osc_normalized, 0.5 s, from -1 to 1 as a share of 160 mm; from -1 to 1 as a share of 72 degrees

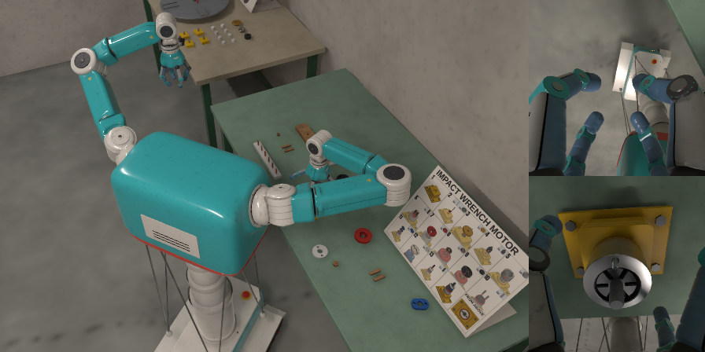R 343 -277 84, 0 0 -100, -100 -2 0, 122, tips 0 -67 124, 96 0 109, 0 68 124, -96 0 109. L 401 299 331, 0 -1 -100, 82 -57 1, 43, tips 0 28 123, 28 0 123, 0 -28 123, -29 0 123. Base. Camera -716 -613 1329, 61 31 -73, 44 -90 -2

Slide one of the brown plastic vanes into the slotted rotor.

[0.030, 0.097, 0.377, 0.001, -0.001, -0.053, -0.39, 0.000, 0.051, -0.002, 0.000, 0.000, 0.000, 0.000, -0.096, -0.001, 0.000, 0.000, 0.000, 0.000, 0.000, 0.000, 0.000, 0.000, 0.000, 0.31, 0.000, 0.000, 0.000, 0.000, 0.000, 0.000, 0.000, 0.000, 0.000, 0.000, 0.000, 0.000, 0.000, 0.000, 0.000]
